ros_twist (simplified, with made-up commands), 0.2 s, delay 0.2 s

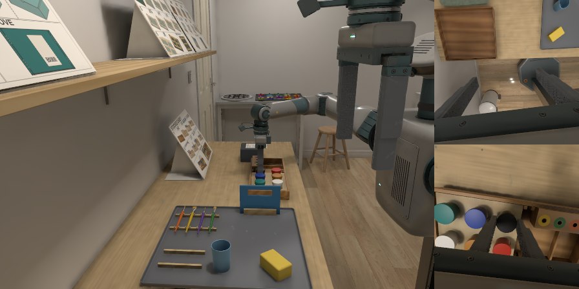R 440 -539 70, 1 -1 -100, -11 -99 0, 44. L 395 395 476, 0 0 -100, 0 -100 0, 128. Base. Camera 594 861 627, 3 -95 -30, -100 -2 -4

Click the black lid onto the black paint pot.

right_twist: {linear: {x: -0.005, y: 0.001, z: 0.000}, angular: {x: 0.00, y: 0.00, z: 0.00}}
right_gripper: {position: 0.059}
left_twist: {linear: {x: 0.000, y: 0.000, z: 0.000}, angular: {x: 0.00, y: 0.00, z: 0.00}}
left_gripper: {position: 0.128}
cmd_vel: {linear: {x: 0.000, y: 0.000}, angular: {z: 0.00}}
